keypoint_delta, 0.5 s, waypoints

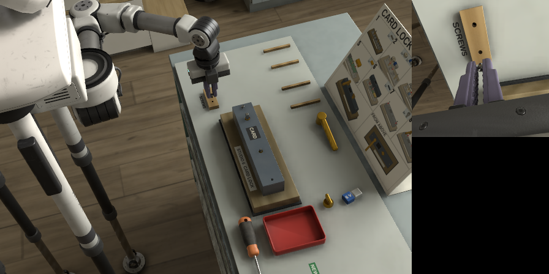R -90 1092 1071, -1 100 -1, 96 1 26, 8. Base. Camera 2013, -7 77 64, 100 10 0

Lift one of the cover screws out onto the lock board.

R499510505506501504491501499 B500500500
